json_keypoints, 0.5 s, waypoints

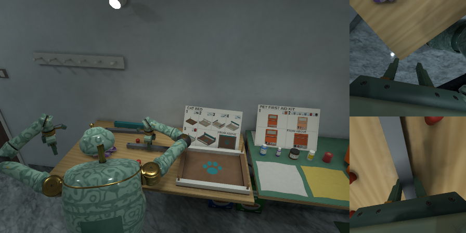R 570 -263 828, -1 0 -100, 94 -34 -1, 29. L 451 319 977, -1 0 -100, -94 -34 1, 46. Base. Camera -706 -208 1834, 85 -16 -51, -18 -98 0
{"right": {"points": [570.7, -262.5, 948.0, 546.6, -254.2, 828.2, 593.0, -270.9, 827.9]}, "left": {"points": [452.6, 318.8, 1096.8, 420.1, 307.8, 977.2, 482.4, 330.4, 976.5]}, "base": [0.0, 0.0, 0.000]}

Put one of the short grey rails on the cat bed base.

{"right": {"points": [556.8, -361.6, 1109.9, 550.3, -354.4, 989.8, 562.5, -370.4, 989.9]}, "left": {"points": [452.0, 319.0, 1097.2, 419.5, 307.9, 977.5, 481.8, 330.6, 976.9]}, "base": [0.0, 0.1, 0.000]}
